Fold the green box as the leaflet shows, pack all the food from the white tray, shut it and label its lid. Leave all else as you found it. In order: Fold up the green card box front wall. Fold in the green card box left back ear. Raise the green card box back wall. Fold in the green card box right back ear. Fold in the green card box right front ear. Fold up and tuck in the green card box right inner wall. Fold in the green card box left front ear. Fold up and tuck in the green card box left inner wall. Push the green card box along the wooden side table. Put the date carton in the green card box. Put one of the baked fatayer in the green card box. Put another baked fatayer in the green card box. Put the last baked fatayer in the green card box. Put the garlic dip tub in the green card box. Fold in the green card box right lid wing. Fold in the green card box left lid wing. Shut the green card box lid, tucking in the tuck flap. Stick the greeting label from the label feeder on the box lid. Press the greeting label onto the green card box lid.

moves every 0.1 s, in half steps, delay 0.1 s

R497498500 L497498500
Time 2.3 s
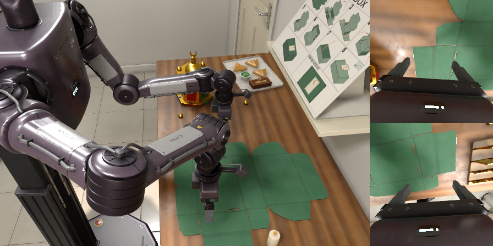C542 R507699382500600500499500400110e464600329 L528713479500600500499500400110e438666482

R497492500 L497492500
R497478500e504482505 L497478500e506478502
R497464500e504466505 L499464502e506460502
R497458500e504460505 L496460502e508454503
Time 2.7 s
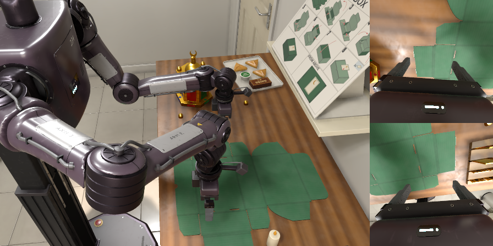C542 R507696382500600500499500400110e464599329 L528710478500600500499500400110e438664482

R497464500e505466506 L496466502e508458503
R499476502e505478506 L497476500e508470503
hold
hold
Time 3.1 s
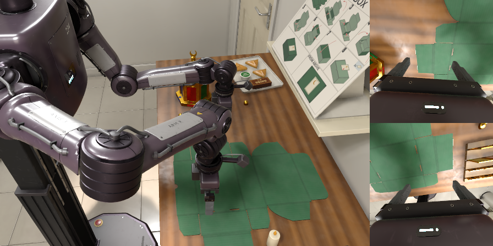C542 R507689382500600500499500400110e464591329 L527703479500600500499500400110e438656482

hold
hold
hold
B500497502
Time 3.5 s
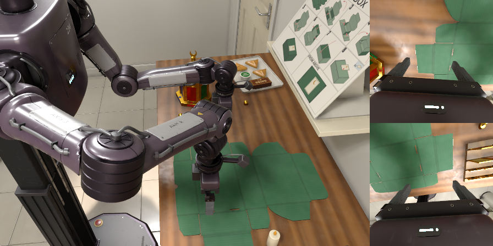C542 R507689382500600500499500400110e464591330 L528704479500600500499500400110e438656482

B502487507
L498498499 B505473515
B507462520
B507459521
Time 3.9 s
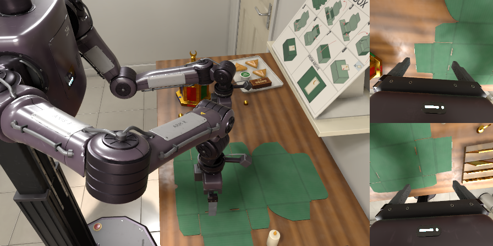C542 R509689380500600499503499400110e467591326 L527704477500600499503499400110e438656478

B505465518
B503477512
hold
hold
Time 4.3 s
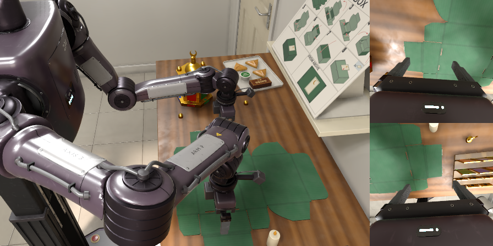C542 R515690368499600501507501400110e475591315 L528703466500600501507501400110e438656465

hold
hold
hold
hold
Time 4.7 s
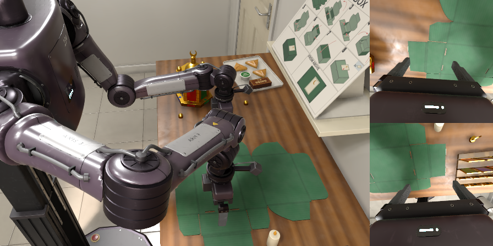C542 R514689373500600499507499400110e475591316 L527704471500600500507500400110e437656466

hold
hold
hold
hold
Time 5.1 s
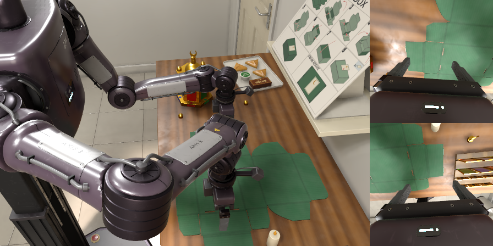C542 R514689370500600500507500400110e475591315 L527703468500600500507500400110e438656466

hold
R498502503501498498500
R496506509501492498500
R493510520502484497500
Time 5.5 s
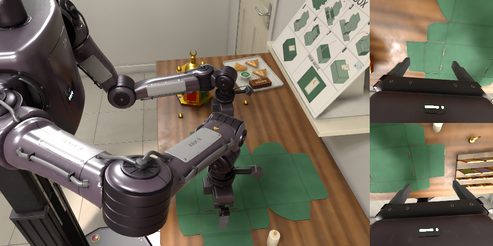C542 R514690372500600500509500400110e475591315 L527704469500600500507500400110e438656466

R492514534506478495500e502524507
R489518547509472492500e501534506
R487522558508466489500e503534510
R482522567511460486500e503536512
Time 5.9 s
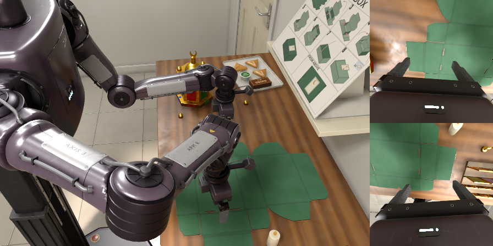C542 R512694380505600506527504404110e475595316 L527704469500600500507500400110e438656466

R479522574512456484500e498544509
R476520582514454481500e496548509
R471516591514452478500e494552511
R470510595515452474500e492556514
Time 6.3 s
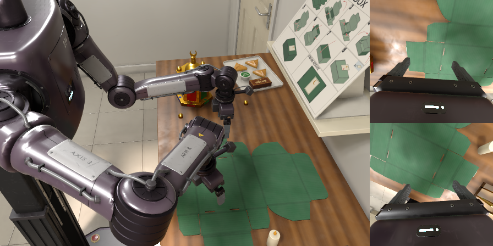C542 R508699397514597518559507420110e475604318 L527703469500600500507500400110e438656466

R466502597516452472500e486560512
R466494595514454468500e482562511
R466486592513458467500e476564512
R466478585511464466500e470568513
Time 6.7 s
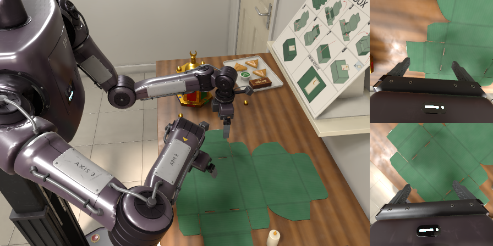C542 R501699418525590535584498446110e472617321 L527704469500600500507500400110e438656466

R469470574508470463500e464566511
R473464562503474462500e460566510
R479462547499478464500e454564511
R481462531494484468500e452562511
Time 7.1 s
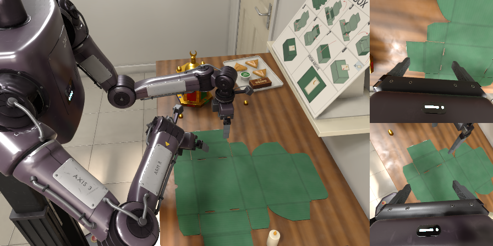C542 R495692434539580546591475466110e464632323 L527704469500600500507500400110e438656466

R484462515489490472500e447556510
R486466499484494475500e443554509
R486472485482496481500e441548508
R487480470477498487500e441544508
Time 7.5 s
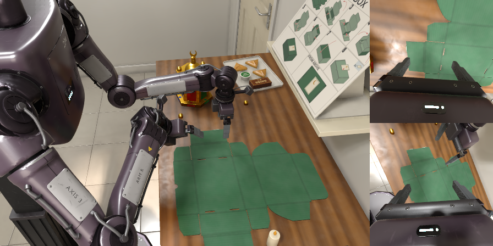C542 R492685436551575541586455476110e452645326 L527704469500600500507500400110e438656466

R485486461473498492500e440538510
R482492454474498498500e440534507
R479498449473498502500e441530508 L498498499
R474504445472498507500e443526509
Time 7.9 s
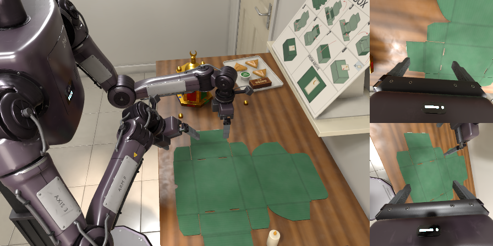C542 R489682427553580527585449486110e438654327 L527704469500600500507500400110e438656466

R468506446473498512500e444520508
R469506449476496515500e450516507
R466508452479496514500
R467508457482496514500
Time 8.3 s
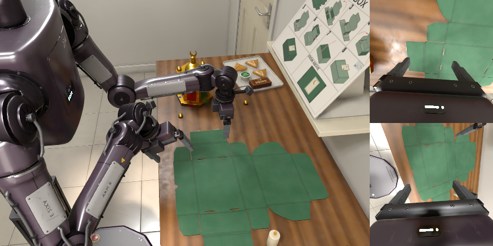C542 R482684415544589512590456498110e426659328 L527703469500600500507500400110e438656466

R469508461486496515500e461508508
R471508468488496513500e470506507
R477504475490496510500e478504506
R483502482494498508500e485502506
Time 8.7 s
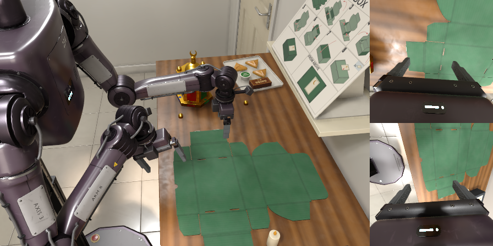C542 R476685407534594504594466505110e418660329 L527703469500600500507500400110e438656466

R489502492496498505500e491502506
R495500496e496502505
Re500502503
hold
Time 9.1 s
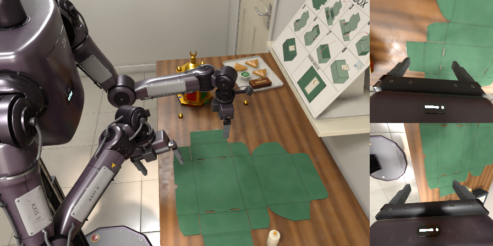C542 R474686406531595502595469507110e415661329 L527703469500600500507500400110e438656466

hold
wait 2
R496498499
R494498498
hold
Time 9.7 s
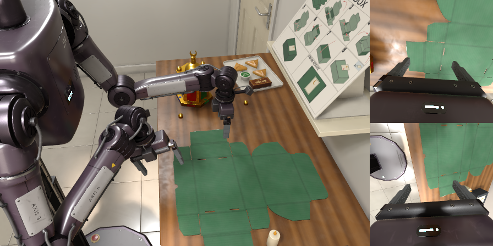C542 R474686405531595502595469507110e415661329 L527703469500600500507500400110e438656466

hold
R513538502499500512460 L509522484498516496475
R528578503499500524460 L523542470496530492500
R519594512498500529460 L526544462497534490500
